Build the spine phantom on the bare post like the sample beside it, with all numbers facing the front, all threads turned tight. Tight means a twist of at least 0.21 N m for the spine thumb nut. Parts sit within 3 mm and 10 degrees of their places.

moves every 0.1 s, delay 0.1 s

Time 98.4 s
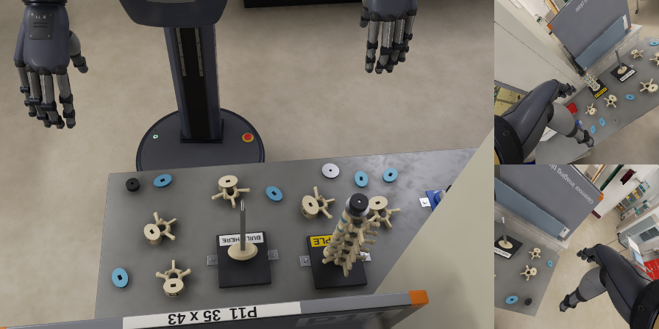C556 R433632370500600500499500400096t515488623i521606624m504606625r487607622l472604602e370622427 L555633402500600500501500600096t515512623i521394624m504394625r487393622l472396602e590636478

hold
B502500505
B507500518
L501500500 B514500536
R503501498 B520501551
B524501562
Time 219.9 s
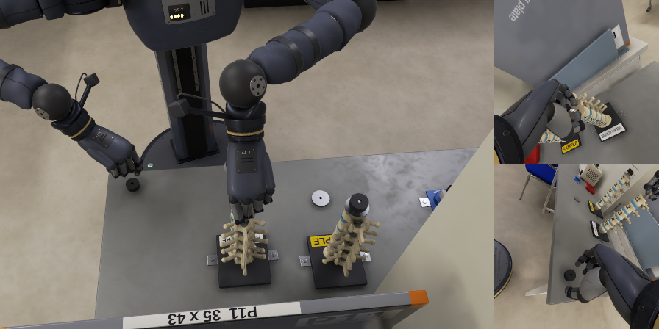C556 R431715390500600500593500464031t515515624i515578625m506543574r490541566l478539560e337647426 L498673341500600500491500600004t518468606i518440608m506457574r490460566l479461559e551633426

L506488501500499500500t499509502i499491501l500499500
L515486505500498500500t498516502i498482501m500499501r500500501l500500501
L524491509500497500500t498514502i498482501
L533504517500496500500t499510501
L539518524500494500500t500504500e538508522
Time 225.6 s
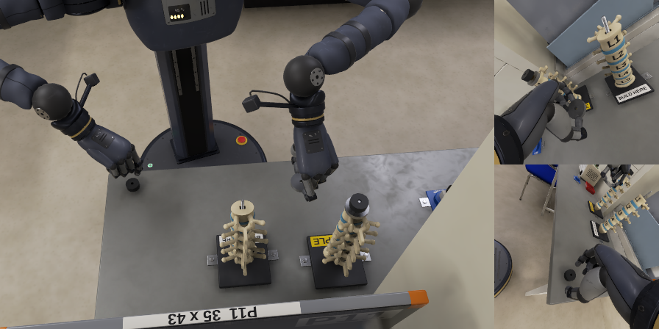C556 R431714390500600500593500464031t515515624i515578625m506543574r490541566l478539560e337647426 L528688363500600500477500597022t516479606i517428607m506455563r490458556l478459551e579640446

L469457474500505500500
L467460472500506500500
L466470471500506500500
L466482473499505500500
L471495479499503500500
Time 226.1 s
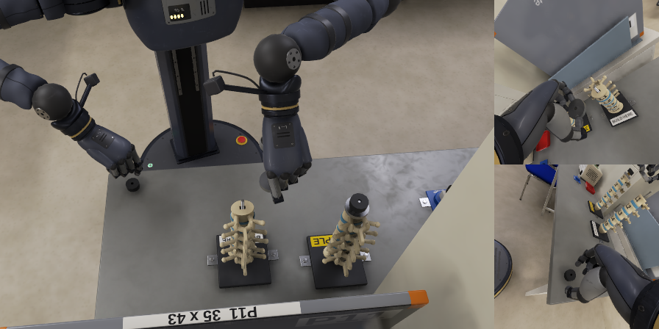C556 R431715390500600500593500464031t515515624i515578625m506543574r490541566l478539560e337647426 L509666347500600501488499599022t516479606i517428607m506455563r490458556l478459551e557629430

L479504487499502500500e480499489
L487508494
L493506498
hold
hold
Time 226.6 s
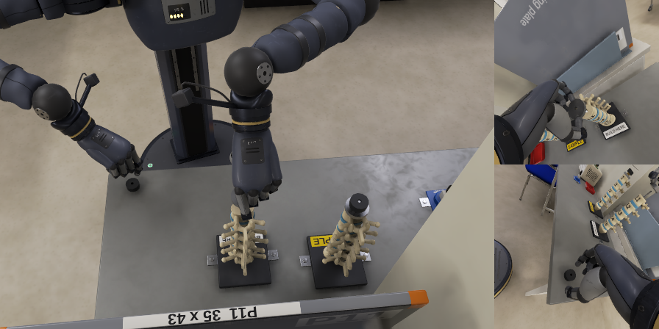C556 R431715390500600500593500464031t515515624i515578625m506543574r490541566l478539560e337646426 L500667342500600500491500600022t516479606i517428607m506455563r490458556l478459551e551630427

L500500500
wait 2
L500501500
L500503501
L500505501
L501505500
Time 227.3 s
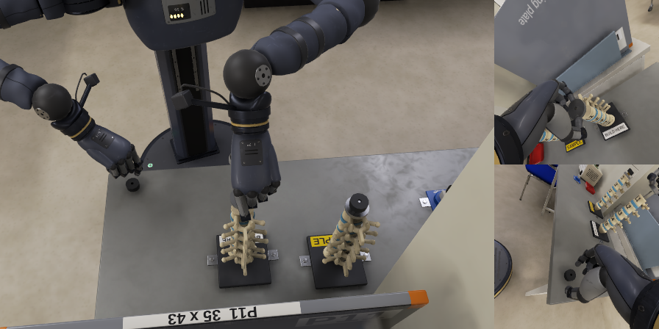C556 R431715390500600500593500464031t515515624i515578625m506543574r490541566l478539560e337646426 L500668342500600500491500600022t516479606i517428607m506455563r490458556l478459551e551630427

L500506500
L500506500
L500506501
L500505501
L500505500
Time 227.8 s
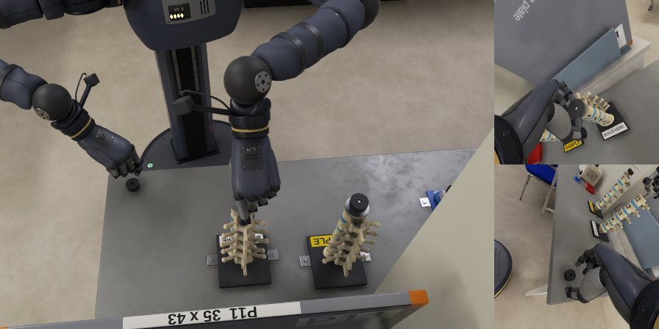C556 R431715390500600500593500464031t515515624i515578625m506543574r490541566l478539560e337646426 L500672342500600500491500600022t516479606i517428607m506455563r490458556l478459551e552632427

L500505500
L500506500
L500506500
L500506500
L500505500
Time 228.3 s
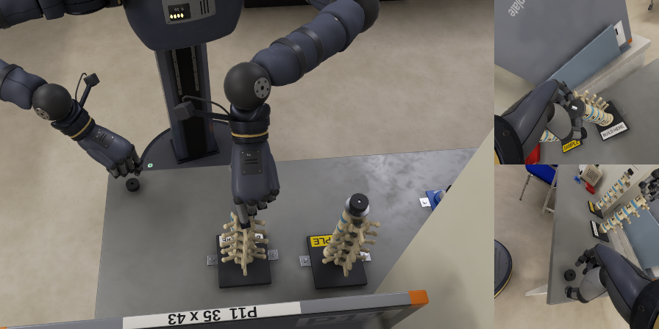C556 R431715390500600500593500464031t515515624i515578625m506543574r490541566l478539560e337646426 L500675342500600500491500600022t516479606i517428607m506455563r490458556l478459551e552634426

hold
L501501501
hold
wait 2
Rt499497501i500504501m500500504
Rt499489502i503513502m499505523
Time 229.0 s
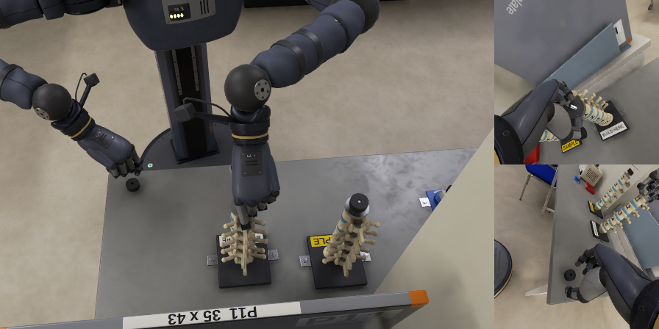C556 R431715390500600500593500464031t515515624i515578625m506543574r490541566l478539560e337646426 L500676342500600500491500600022t516479606i517428607m506455563r490458556l478459551e552634427

Rt500480500i505520500m499528544
Rt500477498i507519499m500552544
Ri506515497m501552527
Rt500491498m502538508
Rm501518500
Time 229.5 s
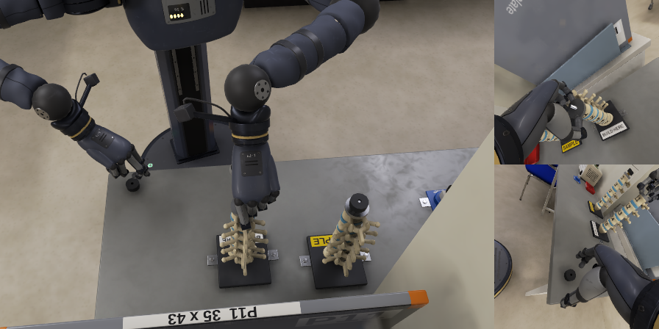C556 R431715390500600500593500464089t515491624i522602625m505588625r490541566l478539560e337646426 L500676342500600500491500600022t516479606i517428607m506455563r490458556l478459551e552634427

hold
Rt500503501i500493501m500496499
R501501498t500511501i500484501m500488500
R503502497i500485501m500487500
R504504495t500513500i500488500m500487500
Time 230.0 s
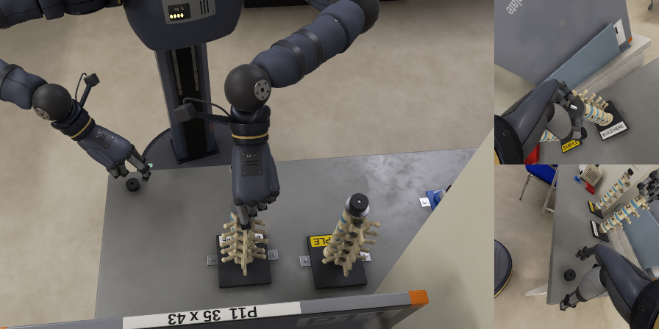C556 R432715389500600500593500464086t515495625i523594625m506597625r490541566l478539560e337646425 L500676342500600500491500600022t516479606i517428607m506455563r490458556l478459551e552634427

R505507493t500511500i500488500m500488500
R505510493t500513500i500488500m500488500
R504513495t500513500i500494500m500488500
R503514497t500510500i500495500m500495500e503504491
R502514498t500503500m500496500e503505494
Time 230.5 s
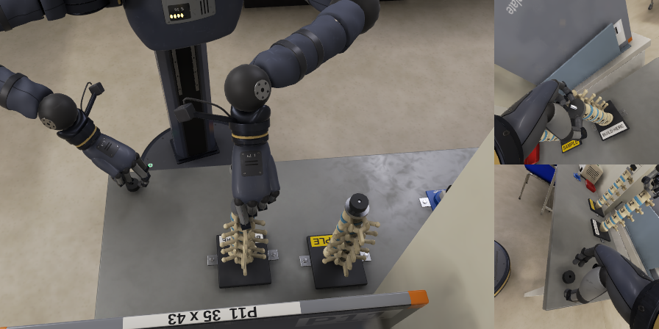C556 R434720386500600500593500464050t515513624i523579625m506579625r490541566l478539560e340646419 L500676342500600500491500600022t516479606i517428607m506455563r490458556l478459551e552634427

R501512499t500503500e502505495
R500510499i500498500m500497500l501500499e501504497
R500507500i500499500m500499500e501503498
R500505500e501502499
Ri500501500 Le500497500
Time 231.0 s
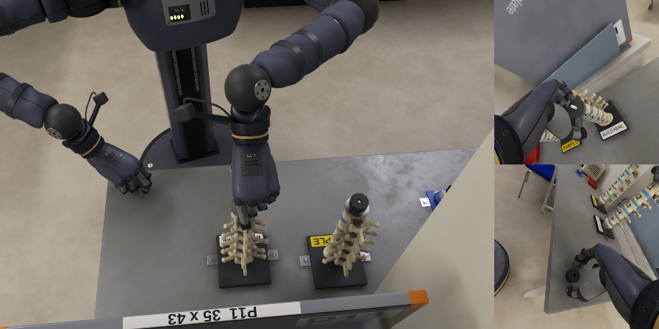C556 R434725386500600500593500464043t515517624i523575625m506576625r490541566l479539559e341648418 L500676342500600500491500600022t516479606i517428607m506455563r490458556l478459551e552635427

hold
hold
L500501500
Rt500504500i500496500m500496500 Lt500497499i500504499
Rt500512500i500488500m500488500 Lt500499500i500501500
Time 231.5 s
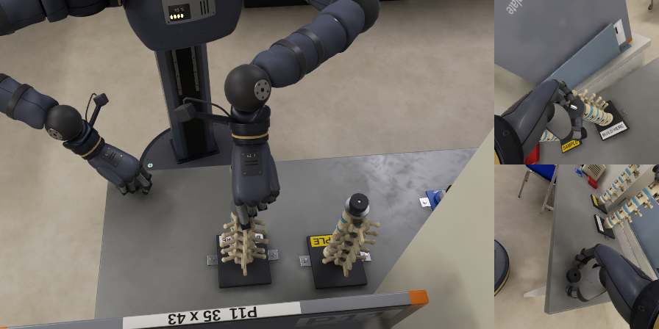C556 R434726386500600500593500464042t515518624i523576625m506575625r490541566l479539559e341647417 L500676342500600500491500600022t516479606i517428607m506455563r490458556l478459551e552634427

Rt500512500i500488500 Lt500501500i500499500
Rt500511500i500487500m500488500 Lt500503500i500498500
Rt500500499i500499500m500499500 Lt498504500i499497500
Rt501506498i500498499m500498499 Lt499505501i499496500
Rt501513496i499497498m500496497r500500497l500500498 Lt499504502i499495502m500501505r500500503l500500503
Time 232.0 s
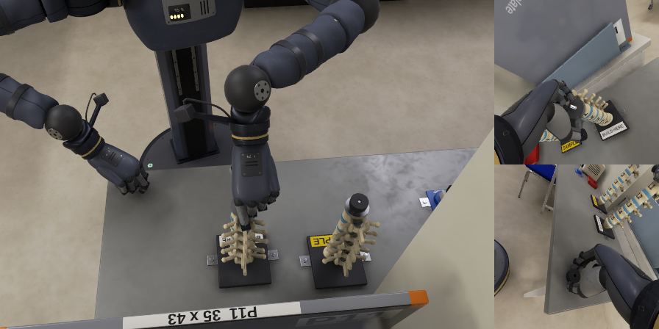C556 R434726386500600500593500464026t515525625i524566626m506566626r490541566l479539559e341647417 L500676342500600500491500600028t515483606i516424607m506455563r490458556l478459551e552634427

Rt501516496i499494498m500494497l501500497 Lm500500506r500501504l500501503
Ri499493498m500493497 Lm500500506r500502507l501502506
Rr500500497l501501497 Lt501501500m500500506r500501504l500501504
Rm499492497 Lm500501505r500499503
Rr500500497l500500498 Lr500500502l500500502
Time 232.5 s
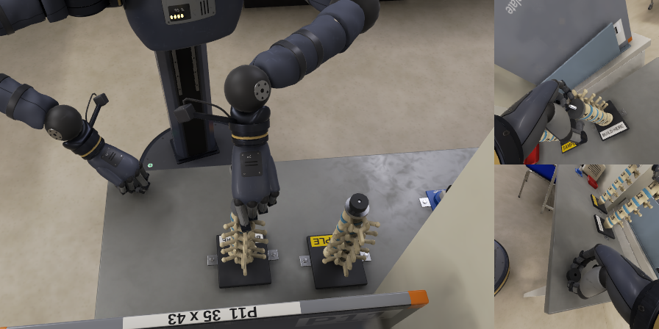C556 R434726386500600500593500464024t515527624i524565625m507566625r490540561l479540555e341647417 L500676342500600500491500600032t516486608i515421609m506456572r490459563l478460557e552634427

Rr500501497l500500498 Lr500501503
Lm500500501
Ll501500501
R500499500r500501498l500501498 L501499500t500499500i500500499
R501492500 L504495501
R503483499500501500500 L509490502500500501500
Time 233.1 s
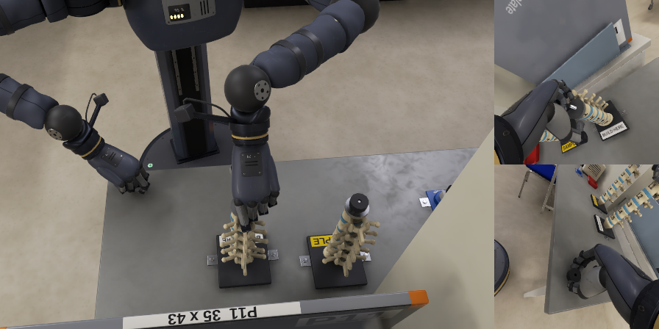C556 R434725386500600500593500464023t515527624i524565625m506566625r490542558l478540552e341647418 L500676342500600500491500600032t516485608i516421609m506456574r490460566l479461559e553633427

R508471494500505500500r500501498l500501499 L517486508500500503500
R515463487500508500500 L525484516500499505500
R524459480500512500500 L528487529499499508500
R531458475500515501500 L527493541499498512500e549503536
R534459471500517501500 L525500550499498514500
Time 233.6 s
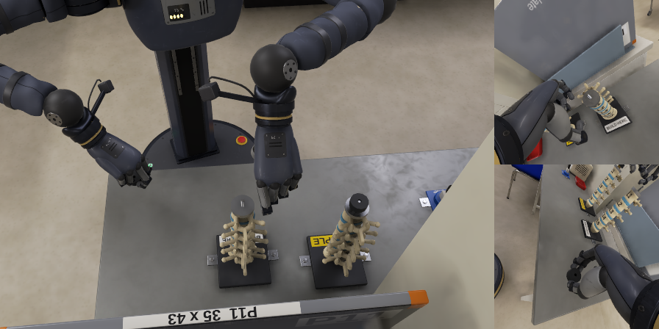C556 R442708379500600500587500451023t515527624i524565625m506566625r490543556l478541551e347642411 L511669351491600498489501599031t516485608i516421608m506456574r490460566l479461559e569633438

R535460470500518500500 L522504555499498515500
R534462470500518500500 L519508557499498515500
R534462469499519500500 L517510554499498514500
R535463469499520500500 L514510546499498512500
R536463470500520500500 L511509536499499509500
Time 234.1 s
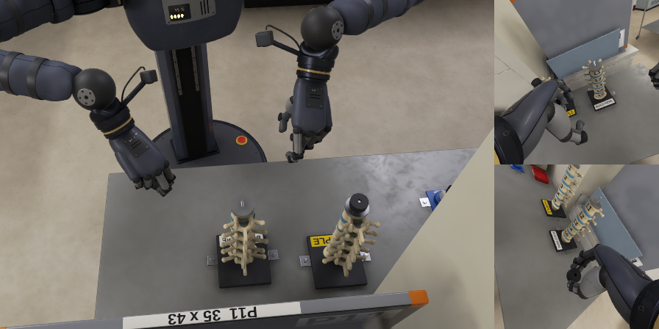C556 R460687363500600500566500425023t515527624i524565625m506566625r490543556l478541551e367630395 L521672379466594494485501599031t516485608i516421608m506456574r490460566l479461559e591643465

R537463471500520500500 L508506525500500506500
R537463471499520500500 L504504515500500504500
R539464473499521500500e555474489 L502502507
R540465475499521500500e559475493
R542470479499520500500e560480497 L500500501
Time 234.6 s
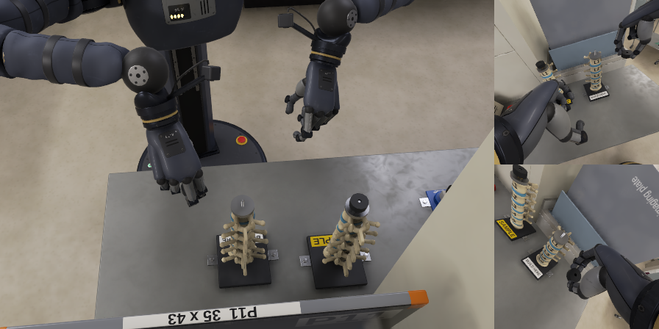C556 R480667348500600501534501406023t515527624i524565625m506566625r490543556l478541551e396617387 L523674388459591493484501599031t516485608i516421608m506456574r490460566l479461559e595645474

R540478483500518500500e558486500
R533490489500513500500
R525499495499508500500
R515505498499504500500
R508505499
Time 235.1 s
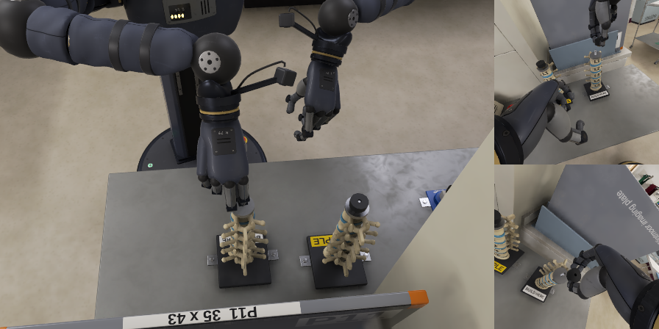C556 R498660342500600500510501400023t515527624i524565625m506566625r490543556l478541551e418614387 L524674388459591493484500599031t516485608i516421608m506456574r490460566l479461559e595645474

R503503500
hold
hold
R499501500
R499502500
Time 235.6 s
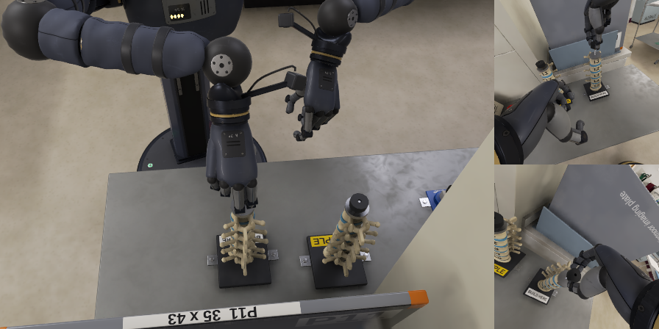C556 R500662341500600500509500400023t515527624i524565625m506566625r490543556l478541551e419615387 L523674388459591493484500599031t516485608i516421608m506456574r490460566l479461559e595645474

R500503500500501499500
R500504500
R500505501500500500500
R500505501
R500505500
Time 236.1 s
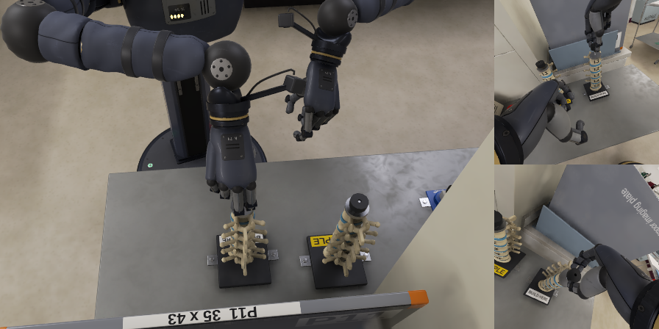C556 R500664341500600500509500400023t515527624i524565625m506566625r490543556l478541551e418615387 L523674388459591493484500599031t516485608i516421608m506456574r490460566l479461559e595645474

R500505500
R500505500t499514497i498493498m501493498
R500505500
R499505500
R499505500
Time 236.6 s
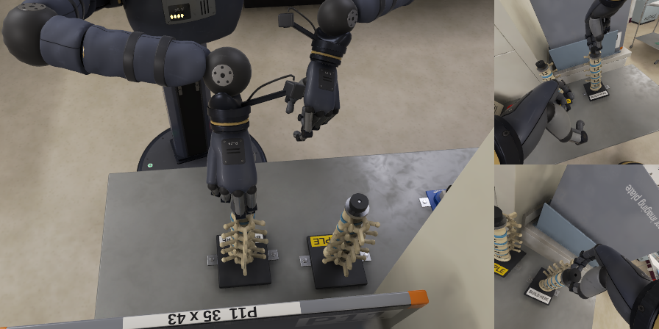C556 R500667341500600500509500400024t514527624i523565625m507566625r490543556l478541551e418617386 L523674388459591493484500599031t516485608i516421608m506456574r490460566l479461559e595645474

R499504501
R499500500
hold
hold
Rt502514496i499493498
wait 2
Rt501511498i499494499m499494498
Rt500504499i500498499m500498499
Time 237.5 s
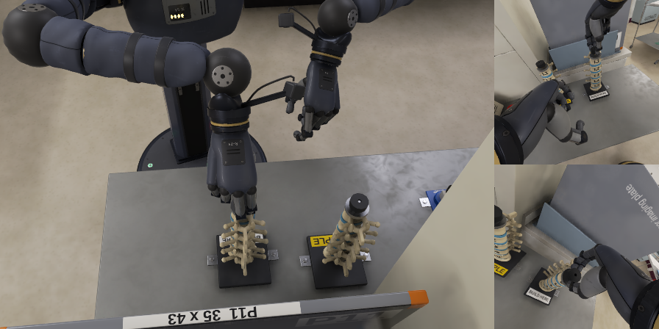C556 R500667341500600500509500400025t515526624i524566625m507567625r490543556l478541551e418617386 L523674388459591493484500599031t516485608i516421608m506456574r490460566l479461559e595645474

Rt500499500i500501500m500501500
Rt500498500i500502500m500502500
Rt500497500i499503500m500503500
Rt500496500i500504500m500504500
Rt500493500i500509500m500507500r500498503l501498502
Ri500507500r500498506l501498505
R500499501i500504500r500499505l500499504
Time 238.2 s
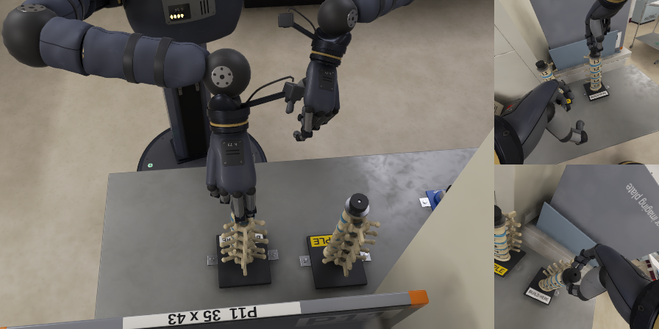C556 R500667341500600500509500400040t515519624i524575625m507574625r490541559l479540553e418617386 L523674388459591493484500599031t516485608i516421608m506456574r490460566l479461559e595645474

Rr500500503l500499503
Rr500500502l500500502
Rr500500502
R501500499r500500502l501500502
R508501491r500500502
R515501482r500500502l500500502
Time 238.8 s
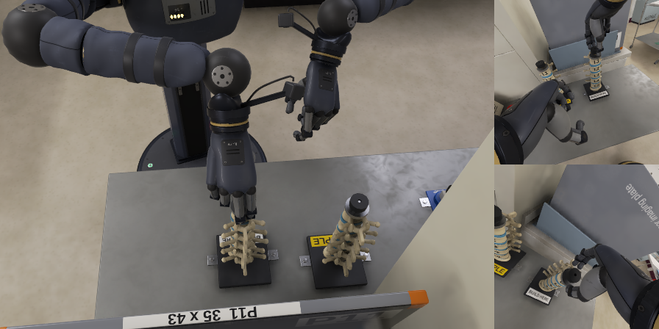C556 R500667341500600500509500400043t514518624i524575625m507576625r490541563l479539557e418617386 L523674388459591493484500599031t516485608i516421608m506456574r490460566l479461559e595645474

R513502477r500500502l500500502
R506501476t501505500
R494501479t500509500
R483501483t498510499
R477501493t495508499
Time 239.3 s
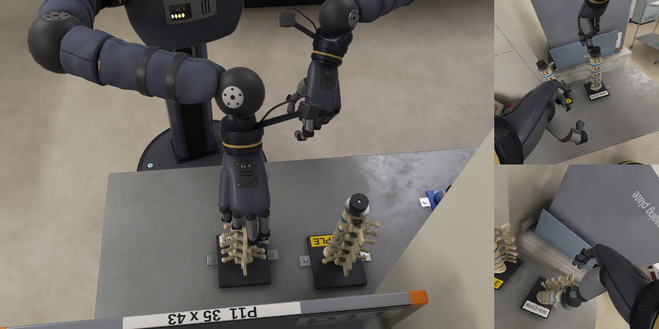C556 R503667330500600500509500400041t521519625i524575625m507576625r490541565l479539559e425621386 L524674389458591493484500599031t516485608i516421608m506456574r490460566l479461559e595645474

R476501503t492503499e476496498
R483501514t491497500e479493500
R493500521t494493501
R505500521t497491501
R514500515t500492501
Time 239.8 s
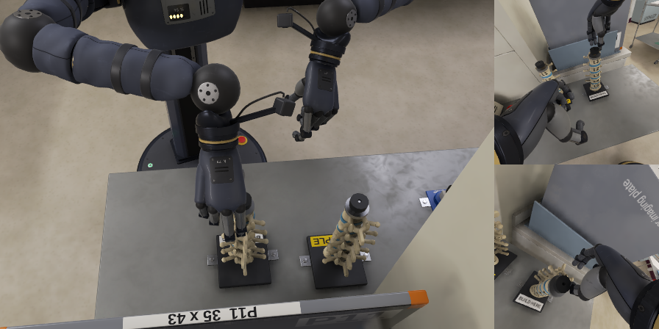C556 R496667336500600500508500400037t510523624i524575625m507576625r490541565l479539559e417619385 L523674388459591493484500599031t516485608i516421608m506456574r490460566l479461559e595645474

R520501506t503492501
R522500498t508495501
R517500489t511501501 L502500500
R509501481t512508501
R496501479t508512500
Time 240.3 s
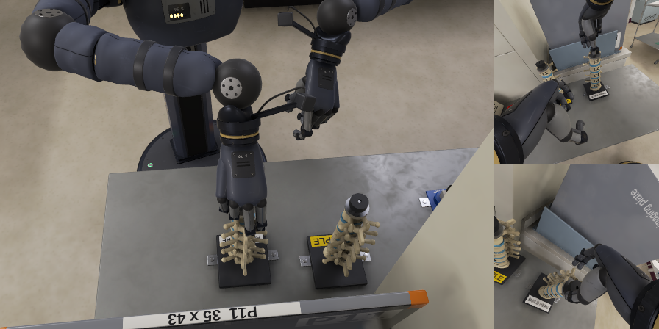C556 R504667335500600500509500400054t514507625i524575625m507576625r490541565l479539559e424620386 L524674389459591493484500599031t516485608i516421608m506456574r490460566l479461559e595645474

R484501482t503514499
R477500492t498512499e482497498 L497500499
R476500502t495508499e477494499
R482501513t492500500
R491502520t490494501 L498499501
